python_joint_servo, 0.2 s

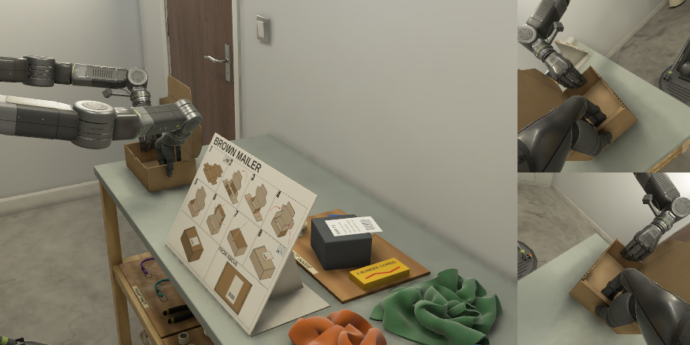R joints 77 15 -87 42 119 -69 -79, 578 -60 880, 0 1 -100, -11 99 1, 4, tips 15 35 125, 20 55 126, 5 54 125, -13 51 122, -27 50 110. L joints 76 23 -82 41 117 -77 -88, 580 162 880, 0 -1 -100, 13 99 -1, 4, tips 16 -37 123, 21 -57 124, 5 -55 126, -12 -54 122, -28 -53 109. Torso joints 326. Base. Camera 50 -1635 1571, 43 81 -39, 88 -47 -1
right.servo_j([1.352, 0.254, -1.512, 0.731, 2.071, -1.205, -1.375])
right.gripper.move(0.004)
right.move_thumb(0.015, 0.035, 0.125)
right.move_index(0.020, 0.055, 0.126)
right.move_middle(0.005, 0.054, 0.125)
right.move_ring(-0.013, 0.051, 0.122)
right.move_little(-0.027, 0.050, 0.110)
left.servo_j([1.325, 0.407, -1.424, 0.713, 2.040, -1.336, -1.537])
left.gripper.move(0.004)
left.move_thumb(0.016, -0.037, 0.123)
left.move_index(0.021, -0.057, 0.124)
left.move_middle(0.005, -0.055, 0.126)
left.move_ring(-0.012, -0.054, 0.122)
left.move_little(-0.028, -0.053, 0.109)
torso.move(0.326)
base.move(0.000, 0.000, 0.000)

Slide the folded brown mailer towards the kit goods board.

right.servo_j([1.343, 0.213, -1.505, 0.654, 2.069, -1.214, -1.412])
right.gripper.move(0.000)
right.move_thumb(0.017, 0.058, 0.116)
right.move_index(0.020, 0.041, 0.121)
right.move_middle(0.005, 0.049, 0.122)
right.move_ring(-0.012, 0.047, 0.120)
right.move_little(-0.027, 0.050, 0.109)
left.servo_j([1.319, 0.383, -1.421, 0.656, 2.037, -1.342, -1.559])
left.gripper.move(0.000)
left.move_thumb(0.017, -0.054, 0.117)
left.move_index(0.020, -0.050, 0.121)
left.move_middle(0.005, -0.047, 0.122)
left.move_ring(-0.011, -0.050, 0.120)
